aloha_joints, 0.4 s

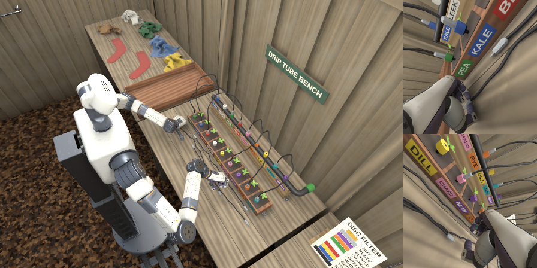R joints 19 45 -48 119 -4 -95 49, 467 -299 892, -3 -47 -88, 99 -15 5, 11, tips 17 28 106, 17 66 108, 6 43 74, -10 40 66, -21 39 60. L joints 31 39 -69 105 -3 -95 67, 478 262 820, -6 47 -88, -97 -24 -6, 3, tips 17 -33 106, 18 -59 108, 6 -43 74, -10 -40 66, -22 -39 59. Torso joints 784. Base. Camera 87 -795 2204, 28 53 -80, 88 -48 -1
[0.540, 0.685, -1.201, 1.829, -0.055, -1.659, 1.163, 0.03, 0.017, -0.033, 0.106, 0.018, -0.059, 0.108, 0.006, -0.043, 0.074, -0.010, -0.040, 0.066, -0.022, -0.039, 0.059, 0.335, 0.781, -0.831, 2.079, -0.067, -1.664, 0.849, 0.12, 0.017, 0.028, 0.106, 0.017, 0.066, 0.108, 0.006, 0.043, 0.074, -0.010, 0.040, 0.066, -0.021, 0.039, 0.060, 0.784, 0.000, 0.000, 0.000]

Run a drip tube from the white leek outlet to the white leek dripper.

[0.538, 0.688, -1.202, 1.830, -0.055, -1.658, 1.163, 0.01, 0.020, -0.054, 0.093, 0.023, -0.038, 0.093, 0.006, -0.043, 0.071, -0.010, -0.040, 0.064, -0.021, -0.039, 0.056, 0.335, 0.781, -0.831, 2.078, -0.067, -1.664, 0.848, 0.12, 0.017, 0.027, 0.107, 0.017, 0.066, 0.108, 0.006, 0.043, 0.074, -0.010, 0.040, 0.066, -0.021, 0.039, 0.060, 0.784, 0.000, 0.000, 0.000]
